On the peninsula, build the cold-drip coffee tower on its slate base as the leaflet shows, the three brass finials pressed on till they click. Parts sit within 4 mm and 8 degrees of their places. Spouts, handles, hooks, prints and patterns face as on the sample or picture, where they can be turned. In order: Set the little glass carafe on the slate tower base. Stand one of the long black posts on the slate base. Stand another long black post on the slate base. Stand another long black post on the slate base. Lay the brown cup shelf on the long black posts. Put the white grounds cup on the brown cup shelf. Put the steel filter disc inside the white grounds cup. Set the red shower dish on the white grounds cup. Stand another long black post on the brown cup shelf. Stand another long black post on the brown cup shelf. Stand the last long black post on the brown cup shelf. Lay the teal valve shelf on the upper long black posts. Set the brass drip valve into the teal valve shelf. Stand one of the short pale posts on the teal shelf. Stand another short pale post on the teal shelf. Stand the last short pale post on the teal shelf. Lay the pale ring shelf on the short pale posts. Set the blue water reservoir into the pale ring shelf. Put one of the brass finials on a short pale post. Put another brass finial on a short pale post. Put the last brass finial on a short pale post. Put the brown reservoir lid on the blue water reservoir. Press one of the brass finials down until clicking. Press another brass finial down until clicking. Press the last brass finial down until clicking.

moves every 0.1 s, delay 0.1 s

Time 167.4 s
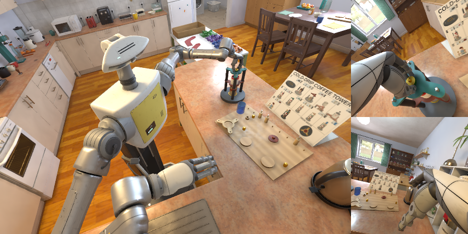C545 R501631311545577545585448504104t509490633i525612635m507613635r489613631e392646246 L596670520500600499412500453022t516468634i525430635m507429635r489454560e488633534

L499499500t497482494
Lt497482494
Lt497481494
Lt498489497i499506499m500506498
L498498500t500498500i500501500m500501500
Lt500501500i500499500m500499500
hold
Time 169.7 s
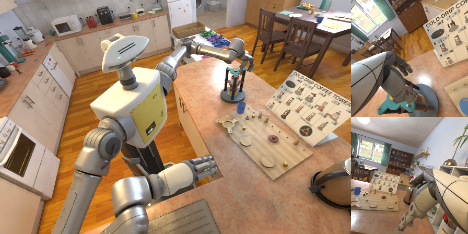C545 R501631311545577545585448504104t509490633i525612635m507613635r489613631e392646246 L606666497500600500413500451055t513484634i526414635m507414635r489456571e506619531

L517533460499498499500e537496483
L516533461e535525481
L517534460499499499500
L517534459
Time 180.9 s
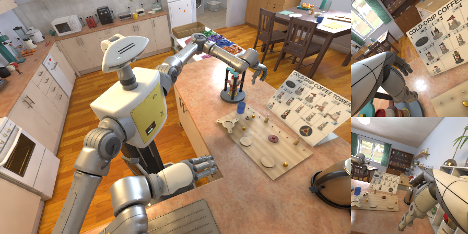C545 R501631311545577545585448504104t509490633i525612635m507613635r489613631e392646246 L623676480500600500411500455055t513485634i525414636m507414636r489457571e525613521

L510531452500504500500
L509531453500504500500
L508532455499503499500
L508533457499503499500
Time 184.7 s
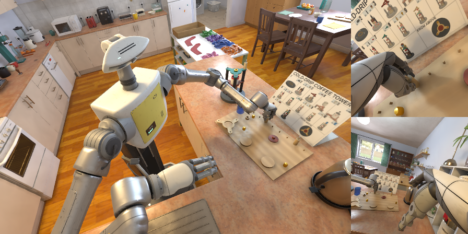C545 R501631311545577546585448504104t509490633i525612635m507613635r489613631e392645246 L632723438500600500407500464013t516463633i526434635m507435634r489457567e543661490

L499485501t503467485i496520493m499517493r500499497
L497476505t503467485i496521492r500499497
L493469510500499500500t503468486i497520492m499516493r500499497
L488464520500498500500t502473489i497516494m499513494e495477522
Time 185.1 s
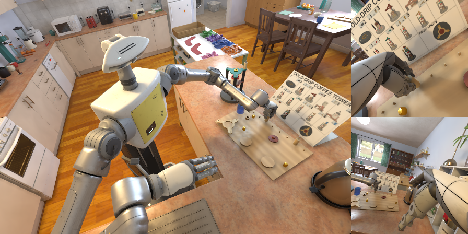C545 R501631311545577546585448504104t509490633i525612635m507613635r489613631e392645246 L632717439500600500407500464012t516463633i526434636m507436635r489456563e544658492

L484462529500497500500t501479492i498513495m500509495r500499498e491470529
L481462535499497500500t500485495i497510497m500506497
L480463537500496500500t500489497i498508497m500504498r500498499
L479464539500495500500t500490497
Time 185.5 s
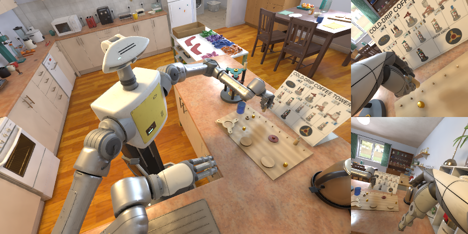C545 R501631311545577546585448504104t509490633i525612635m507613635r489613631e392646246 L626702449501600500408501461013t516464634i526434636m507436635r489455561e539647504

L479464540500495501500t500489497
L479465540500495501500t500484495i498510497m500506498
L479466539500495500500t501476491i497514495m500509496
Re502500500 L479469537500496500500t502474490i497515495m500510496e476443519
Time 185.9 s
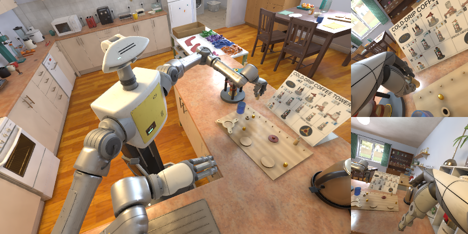C545 R501631311545577546585448504104t509490633i525612635m507613635r489613631e392646246 L618687466501600499411501455013t516465634i526434635m506436635r489453560e530630517

L481471534500496501500t501476491e478444513
L482472531500496501500t501477491e477465511
L482471531500496500500t501478492i498514495m499509496e472494514
L480470534500496500500t500481493i498512495m499508496
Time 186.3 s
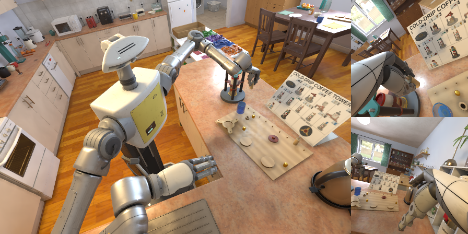C545 R501631311545577546585448504104t509490633i525612635m507613635r489613631e392646246 L611675480501600499414500450013t516464634i526434636m507436635r489453560e519609524

L479469538501496500500t500483494i498512496m500507497
L478467541501495500500t500484494m500506497
L477469542501495500500t500481493m500507497
L476473543501495500500t500480493i497513496
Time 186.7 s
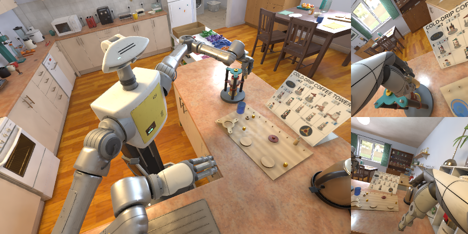C545 R501631311545577546585448504104t509490633i525612635m507613635r489613631e392646246 L603662495502600499417501445013t516464634i526434635m507436635r489453560e505618531

L475478544501494501500t501478492i497514495m500508496e473516507
L475485546500494501500t501478492e473514506
L474495547500494500500t500478493e471515505
L474504546501494500500t500479493m500508497e470517504
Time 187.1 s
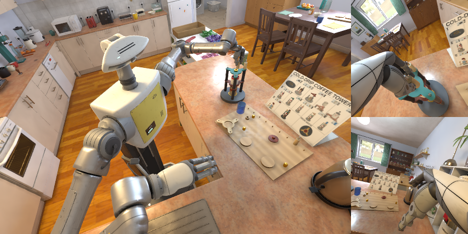C545 R501631311545577546585448504104t509490633i525612635m507613635r489613631e392646246 L592652517502600499422501438013t516464634i526434636m507436635r489453560e489627535

L478508539501496500500t500479493e475515502
L483510531500497500500t500481493i498512495m500507497e480512501
L488509520t499484495i498511496m500506498
L492507512501499500500t499486496i498510497m500504498
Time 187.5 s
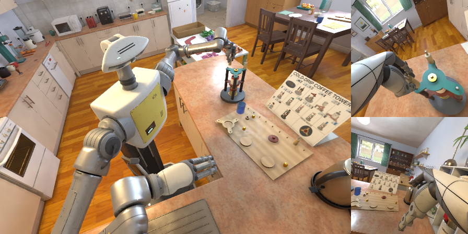C545 R501631311545577545585448504104t509490633i525612635m507613635r489613631e392646246 L584655531503600499425501434013t516464634i526434636m507436635r489453560e481632536

L496503505t499486496m500505498
L497501501t499486496
Lt499487496i498509497m500504499
Lt499489497i498508497m500503499
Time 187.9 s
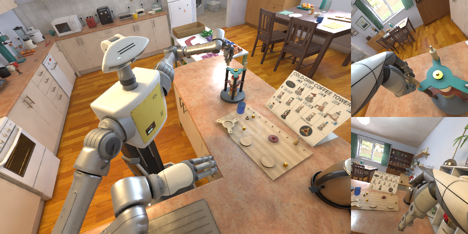C545 R501631311545577546585448504104t509490633i525612635m507613635r489613631e392646246 L582657534502600500426502433013t516465634i526434636m507436635r489453560e478633536

Lt498491497i498507497m500502499
Lt498492498i498507498
Lt498492497
L499499499t499486495i498509497m500504498
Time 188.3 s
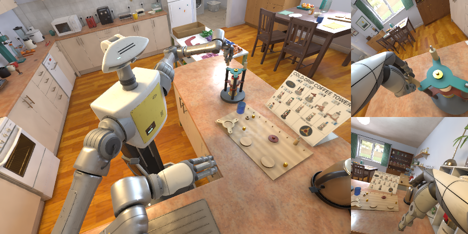C545 R501631311545577545585448504104t509490633i525612635m507613635r489613631e392646246 L582657534502600500426502433014t516465634i526434635m507435635r489453560e478633536

Lt500482494i498511496m500506498
Lt500480493i498512495m499507497
Lt501473490i497516494m499510496
Lt501473489m499510495
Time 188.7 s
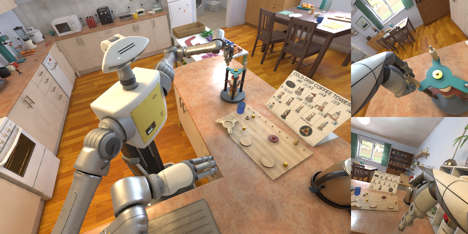C545 R501631311545577545585448504104t509490633i525612635m507613635r489613631e392646246 L582657534502600500426502433013t516465634i526435635m507436635r489453560e478633536

L499500499500500501500t501472489i497516494m500511495
L500502499501500501500t501473490m500510496
L500504499501500501500t500475491
L500505500t500477491i497515494m499509496
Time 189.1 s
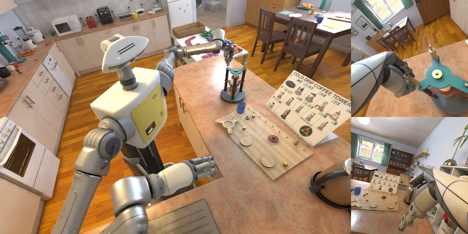C545 R501631311545577545585448504104t509490633i525612635m507613635r489613631e392646246 L583658534501600500426501433013t516464634i526434635m507436635r489453560e479633536

L499505500t499482494i498512496m499507497
L498505500t499486496i498510497m500505498
L498507499t498488496m500504498
L498511499t498489497i498509497m500503499
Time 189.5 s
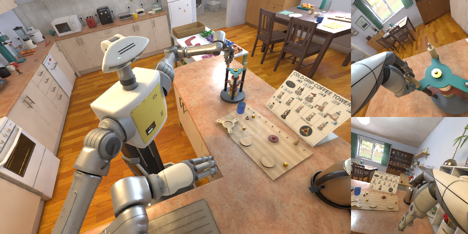C545 R501631311545577545585448504104t509490633i525612635m507613635r489613631e392646246 L583661534501600501426501433013t516464634i526434636m507436635r489453560e479634536

L498511500t498489497m500502499
L499511501t499485495i498510496m500504498
L499509501t499480493i498511496m500506497
L498506501t499479493i498512496
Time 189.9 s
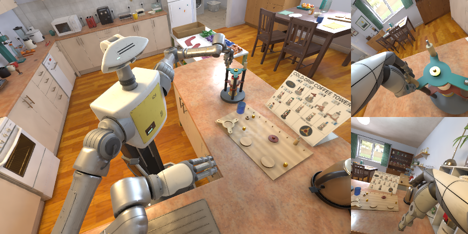C545 R501631311545577546585448504104t509490633i525612635m507613635r489613631e392646246 L583664534501600501426501433014t516465634i525435635m507436635r489453560e478636535

L498504501t500473489i497515494m500509496
Lt501469487i497517493m499512495
Lt501469487
Lt501469487i497518493
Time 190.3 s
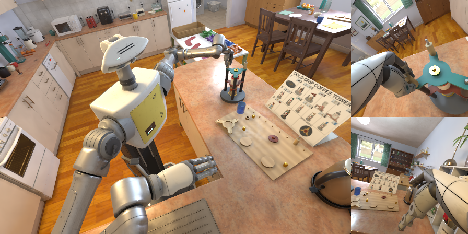C545 R501631311545577546585448504104t509490633i525612635m507613635r489613631e392646246 L583665534501600501426501433013t516464634i525435635m507436635r489453560e478636535

Lt501472489i497516494m500511496
L499501500t500487496i499508498m500505498
L498498500t500501500i501500500m500499500
L498497500i500499500
hold
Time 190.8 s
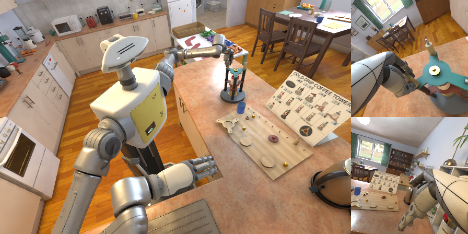C545 R501631311545577546585448504104t509490633i525612635m507613635r489613631e392646246 L583665534501600501426501433014t516465634i526434635m507435635r489453560e478636535

Lt500500499i499499500m500499500
L498498499t500501500i500498500m500498500
L499495498t499505500i500495500m500493500r500501502
L499492498500500501500t499508500i500491499m500490499r500502505
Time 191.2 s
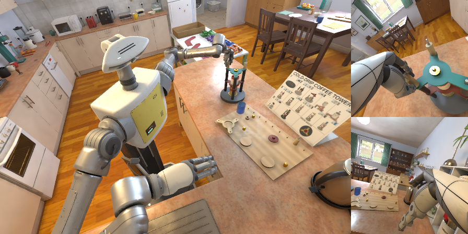C545 R501631311545577545585448504104t509490633i525612635m507613635r489613631e392646246 L583665534501600501426501433018t516467634i526431636m506434635r489453560e478636535

L499493498499500501500i500494500m500493500r500501506
L499496499r500501506
Lr500501505
Lr500502504
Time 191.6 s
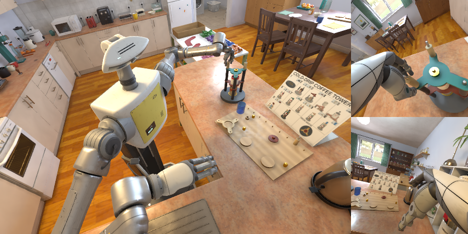C545 R501631311545577545585448504104t509490633i525612635m507613635r489613631e392646246 L583662533500600500426500433033t515474634i526424635m506425635r489455566e479635536

Lt500500501i500501500r500501503
Lt500497501i500504500m500504500
Lt501493500i500508500m500507500
Lt502490500i500505500m500510500
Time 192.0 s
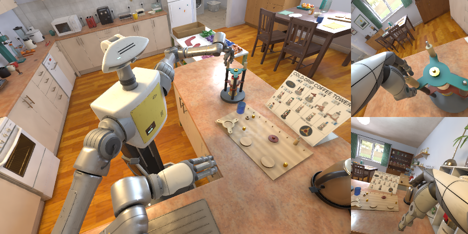C545 R501631311545577545585448504104t509490633i525612635m507613635r489613631e392646246 L583662533500600500426500433032t515474634i526425636m506426635r489456571e479634536

Lt501495500i500506500m500505500
Lt500497500i500505500m500499500
Li500501499m500501499
Lt501488496i499505497m500507497r500500498
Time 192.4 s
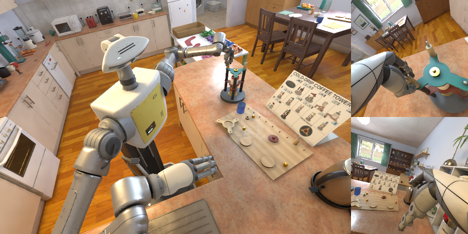C545 R501631311545577545585448504104t509490633i525612635m507613635r489613631e392646246 L583662533500600500426500433018t516466634i526433636m506432635r489456571e479634536

Lt501484495i498507497m500510497r500500497
Lt501482494i498509498m500509497r500500497
Lt502480493i498510497m500510496r500500497
Lt502477491i498512496m499512495r500500497
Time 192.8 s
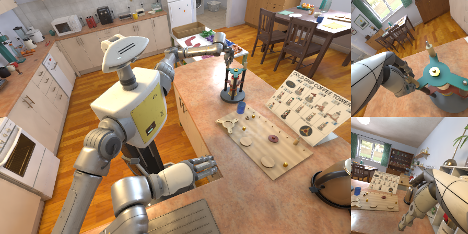C545 R501631311545577545585448504104t509490633i525612635m507613635r489613631e392646246 L583662533500600500426500433014t516464634i525434635m507434635r489456568e479635536

Lt502476491r500500497
Lt502474490i498513496m499513495r500499497
Lt502474489i498514495m500513494r500499497
Lt502473489m500514494r500499497
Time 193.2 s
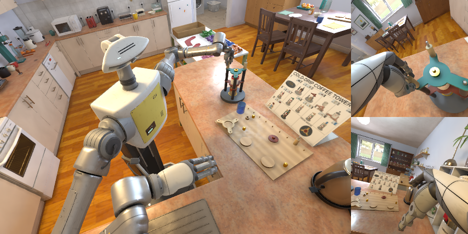C545 R501631311545577545585448504104t509490633i525612635m507613635r489613631e392646246 L583662533500600500426500433013t516463634i525434635m506435635r489456565e479635536

L498499500t502473489r500499497
L498500500t502473489i497515495
L498502500t502474489i497514495r500499499
L498505500t502473489r500499499
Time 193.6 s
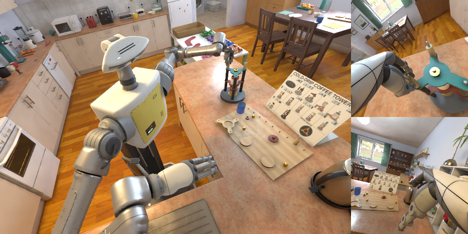C545 R501631311545577545585448504104t509490633i525612635m507613635r489613631e392646246 L583662533500600500426500433013t516463634i526434635m506435635r489455561e479635536

L498507500t502472488i498515494m500514493e498500500
L499509500t502473488e499500500
L499508500t502473489i498514495e499500500
L498507500t502472488i497514495m499515493
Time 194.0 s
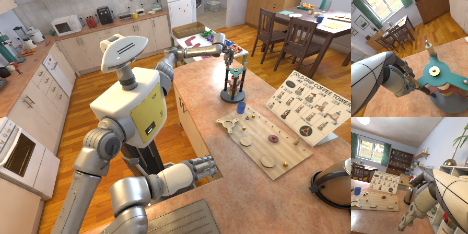C545 R501631311545577546585448504104t509490633i525612635m507613635r489613631e392646246 L583664533500600500426500433012t516463633i526434635m507435635r489454560e479634536

Lt502468485i496516494m499517492
L499507500t502468485
Lt502467485
Lt503467485i497517494
Lt502467485
Lt502468486i497516494e501509498
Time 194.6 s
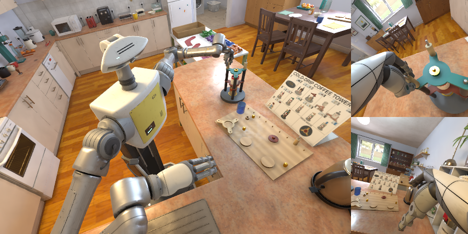C545 R501631311545577546585448504104t509490633i525612635m507613635r489613631e392646246 L583664533501600500426501433012t516463633i526434635m507435635r489454560e479634536

Lt502470486i497516494e503518496
Lt502471487i497515494m499516492e505524494
L499506501t501482494i498509497m499510496e505521494
L499502500t500497499i500502499m500502499e502506498
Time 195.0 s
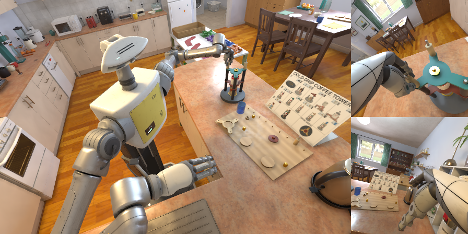C545 R501631311545577546585448504104t509490633i525612635m507613635r489613631e392646246 L583664533501600500426501433013t516463633i526434635m507435635r489454560e480640534

L499499500t500501500i500499500m500499500e499493502
Le499494502
L498499500i500499500m500499500
L498498500t500500499i500499500m500499500
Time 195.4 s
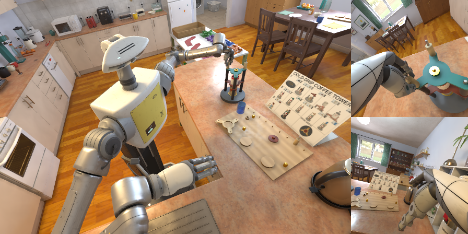C545 R501631311545577545585448504104t509490633i525612635m507613635r489613631e392646246 L583664533500600500426500433016t516466633i526433635m507433635r489454560e480640534

L498495500t500503500i500496500m500496500
L499489500t499509500i500491500m500491500r500502504
L499481499t498512501i500489500m500489500r500503507
L499472499t498512500i500489500m500489500r500502508
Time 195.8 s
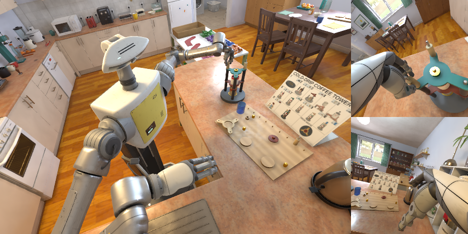C545 R501631311545577545585448504104t509490633i525612635m507613635r489613631e392646246 L583662533500600500426500433024t515469633i526428635m507429635r489454561e481640534

L500468497t498511500i500489500m500490500r500501506
L503472491t499508500i500493500m500492500r500500504
L508482482500501500500r500500503
L514495471500503500500
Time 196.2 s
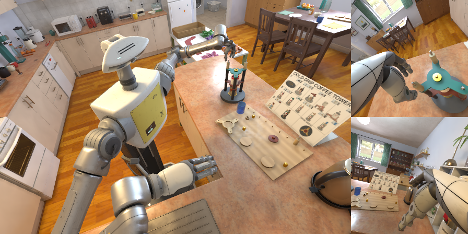C545 R501631311545577545585448504104t509490633i525612635m507613635r489613631e392646246 L584650532500600500426500433052t513483634i526414635m507415635r489457569e485635535

L518504462500504500500e520488498
L522510455500505500500e523486497
L523515452500506500500e527486495
L524518451500507500500e528485494
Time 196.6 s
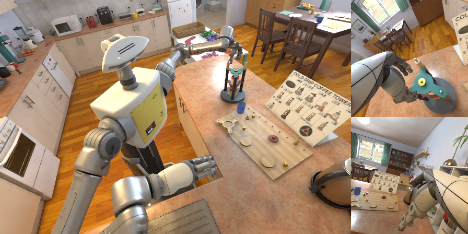C545 R501631311545577545585448504104t509490633i525612635m507613635r489613631e392646246 L592651516500600500422500437055t513485634i526414635m507413635r489456571e494630534

L524519451500507499500e531491491
L524519451499507499500e533491489
L524519451499507499500
L524520451499507499500
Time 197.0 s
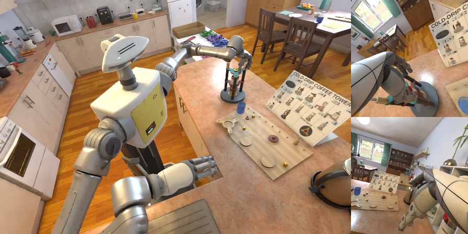C545 R501631311545577545585448504104t509490633i525612635m507613635r489613631e392646246 L602660496499600501416500445055t513485634i526414635m507413635r489456571e507624530

L523520451499507499500
Re500501500 L523519453499506499500e538497480
L524519453498506499500e539522476
L525520451498507500500
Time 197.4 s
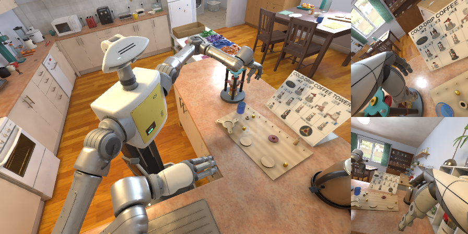C545 R501631311545577545585448504104t509490633i525612635m507613635r489613631e392646246 L613669476500600501412500453055t513485634i526414635m507413635r489456571e522618523

L525520451499508500500
L524520450499507499500
L524520449499507499500
L523520449499507499500
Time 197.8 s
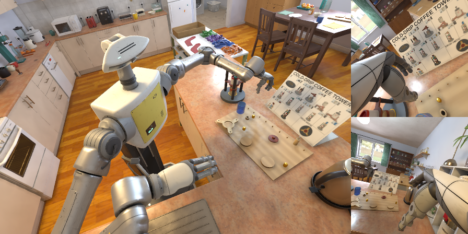C545 R501631311545577545585448504104t509490633i525612635m507613635r489613631e392646246 L624677455499600500408499462055t513485634i526414635m507413635r489456571e538633510

L524520450500507499500
L524520450500507499500
L524520450499507499500
L524520451499507499500
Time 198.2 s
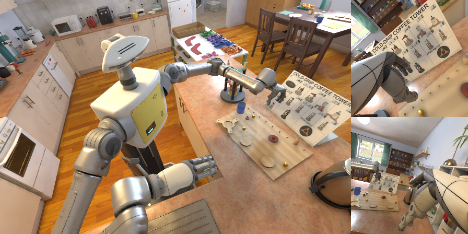C545 R501631311545577545585448504104t509490633i525612635m507613635r489613631e392646246 L634686434499600501404499471055t513485634i526414635m507413635r489456571e550646493

L524520451500507499500
L524520450500507499500e519511452
L523521450499507499500
L523522452499507499500
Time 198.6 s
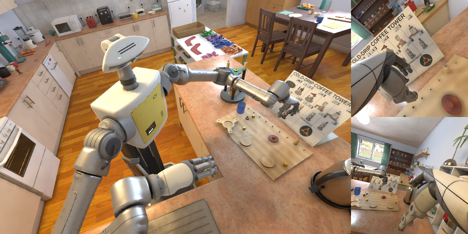C545 R501631311545577545585448504104t509490633i525612635m507613635r489613631e392646246 L645695414499600501402499480055t513485634i526414635m507413635r489456571e558652474

L522522455499506499500
L519520461500504498500
L514517469500503498500
L509514479
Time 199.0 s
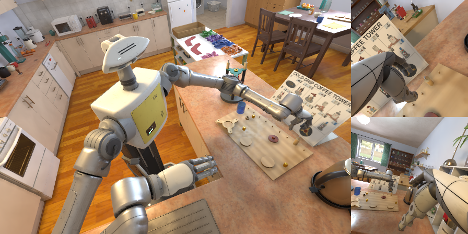C545 R501631311545577545585448504104t509490633i525612635m507613635r489613631e392646246 L654704395499600500401499488055t513485634i526414635m507413635r489456571e563655453

L505510488
L501505495
hold
hold
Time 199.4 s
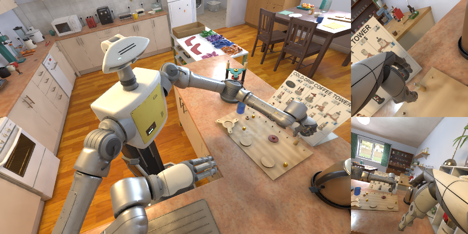C545 R501631311545577546585448504104t509490633i525612635m507613635r489613631e392646246 L657709389500600500401500490055t513485634i526414635m507413635r489456571e564656445

hold
hold
L500500502
hold
hold
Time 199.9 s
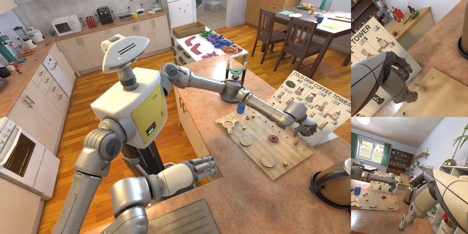C545 R501631311545577546585448504104t509490633i525612635m507613635r489613631e392646246 L658709389500600500401500490055t513485634i526414635m507413635r489456571e563656445

hold
L498507501t501496500i500503500m500502500
L497516501t501493500i500506500m500506500
L497521500t502490500i500509500m500509500
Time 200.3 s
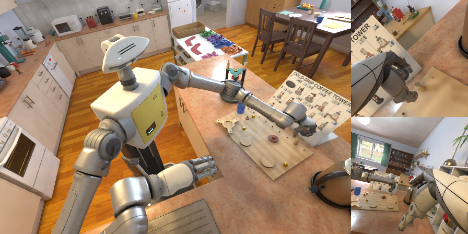C545 R501631311545577546585448504104t509490633i525612635m507613635r489613631e392646246 L657711389500600500401500490052t513483634i526415635m507414635r489456571e563657445

L497520500t502489500i500510500m500511500
L498517500t501491500i500511500m500511500
L499515501t501491500i500511500m500511500
L499511501t501492500i500509500m500507500
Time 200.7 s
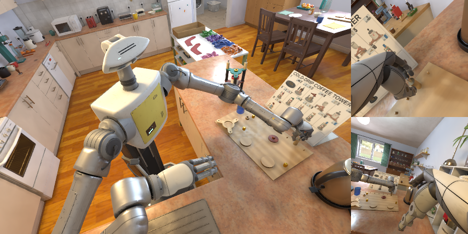C545 R501631311545577546585448504104t509490633i525612635m507613635r489613631e392646246 L657719389500600500401500490027t515471634i526428635m507427635r489456571e561660443

L498507501t500498500i499504500m500505500
L499503501t500498500i499503500m500503500
Lt500495499i499503499m500503499
Lt502481494i498510497m499509496r500500497
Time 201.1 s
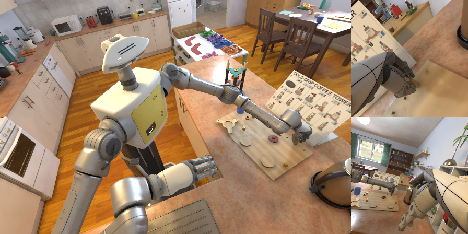C545 R501631311545577546585448504104t509490633i525612635m507613635r489613631e392646246 L657722389500600500401500490017t516467634i525434635m507433635r489456571e561662441

Lt503468487i498516494m499515493
Lt504467485i497517493m499516492r500500497
Lt504467485i497519493m499518492r500500497
L498498501t503467485r500500497
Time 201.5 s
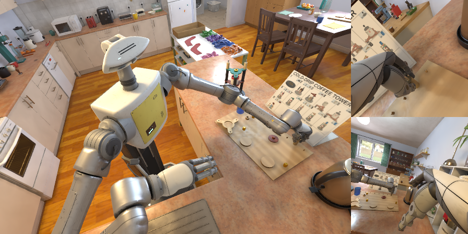C545 R501631311545577546585448504104t509490633i525612635m507613635r489613631e392646246 L657723389500600500401500490012t516463633i525435635m506434635r489456568e561662441

L498492501t503468485r500500497e503494501
L498485502t502474489i497515494m501514493r500499497
L496476507t501481493i498512496m502510496r500499497
L492470513t500484494i498510496m501508496r500499497
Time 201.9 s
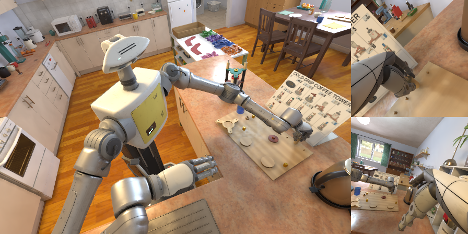C545 R501631311545577546585448504104t509490633i525612635m507613635r489613631e392646246 L657719389500600500401500490012t516463633i526435635m505436635r489456564e562660443

L486467525t500485495r500499497
L480468534499499501500t500485495m500508496
L476470541499498501500t501480493i497512496m500510496r500499499
L474472544500498501500t502473490i496515495m500513495r500499499e490488549
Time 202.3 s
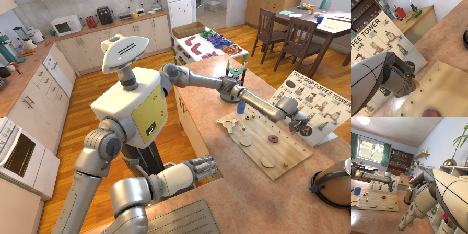C545 R501631311545577546585448504104t509490633i525612635m507613635r489613631e392646246 L650705400501600500401501489013t516464633i527436635m506435635r489455561e561657458

L474474545500498501500t502469487i496517494m500515493e488485549
L474474545500498501500t502469487i496518493
L473475545500498501500t501473489i497516493m500514493
L473475545500498501500t501477491i497514495m500511495
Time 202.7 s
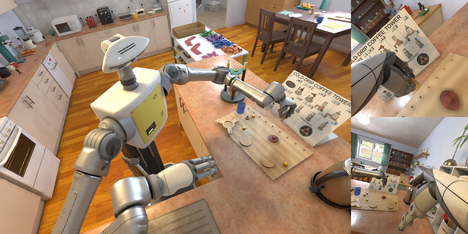C545 R501631311545577546585448504104t509490633i525612635m507613635r489613631e392646246 L640695419501600500401501486012t516464633i526436635m506435635r489454560e555652480

L473476546500498501500t500481493i497511496m500509496
L473476546500498501500t500485495i497509497m500507497
L473476545500497501500t499487496i497508497m500506497e476469540
L473475546t499489496
